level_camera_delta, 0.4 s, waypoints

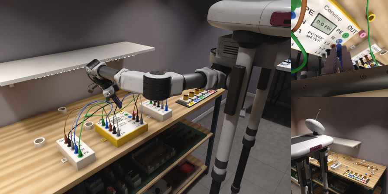R -134 483 920, 42 90 15, -18 -8 98, 11. Base. Camera 611, 0 43 90, 100 0 0

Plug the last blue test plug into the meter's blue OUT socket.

R538528509494497476489 B500500500
